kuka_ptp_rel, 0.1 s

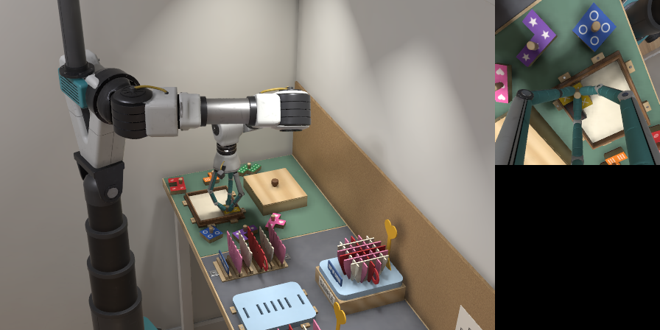R joints 89 32 -122 109 -102 61 158, 377 -81 41, -1 0 -100, -22 97 0, 8, tips 0 -10 198, 9 5 199, -9 5 199. Torso joints 472. Base. Camera -688 -1647 1375, 50 69 -53, 81 -59 0

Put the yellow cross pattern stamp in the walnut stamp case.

PTP_REL {A1 -0.11, A2 0.06, A3 0.13, A4 -0.04, A5 -0.03, A6 0.09, A7 -0.08}
GRIP(0.0)
